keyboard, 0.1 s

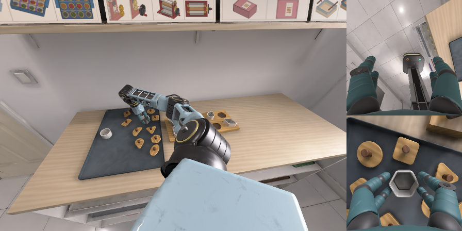R -193 541 572, 25 96 12, 44 0 -90, 55, tips 18 -36 131, 19 36 131, -19 36 131, -19 -36 131. L -526 266 -98, 0 100 0, 34 0 94, 112, tips 19 66 131, 19 -66 131, -19 -66 131, -19 66 131. Base. Head -70 42. Camera 578, 0 67 74, 100 0 0

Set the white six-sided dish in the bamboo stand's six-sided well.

R> x7 thumb 0 6 0 index 0 -7 0 middle 0 -7 -1 ring 0 6 -1
